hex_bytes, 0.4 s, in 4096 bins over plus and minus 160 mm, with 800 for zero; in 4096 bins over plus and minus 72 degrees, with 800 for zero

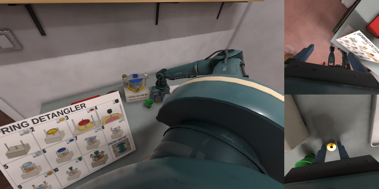R 118 535 540, 0 100 0, 97 0 23, 36. L -482 161 9, 0 100 0, 63 0 78, 110. Base. Head -51 41. Camera 551, 0 66 75, 100 0 0

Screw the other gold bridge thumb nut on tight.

80380081A8007FF80ED0F800800800800800800000800800800800800
